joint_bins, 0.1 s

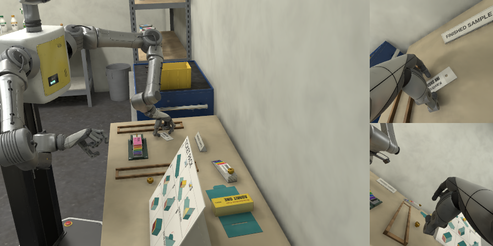R joints 40 58 -120 128 -75 -92 115, 382 -164 136, 76 18 -63, 58 26 77, 28, tips 15 20 122, 17 81 124, 7 47 80, -11 44 71. L joints 73 49 -109 108 -142 79 -42, 514 269 4, 0 2 -100, -73 -68 -1, 27, tips 15 -20 122, 17 -81 124, 7 -47 80, -11 -43 71. Torso joints 843. Base. Camera 1030 -1451 856, -21 89 -40, 98 22 -2

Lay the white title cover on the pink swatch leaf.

128 128 128 128 128 128 128 68 128 128 128 128 128 128 128 128 128 128 128 128 128 128 128 128 128 128 128 61 129 126 128 128 130 128 128 128 128 128 128 128 128 128 128 128
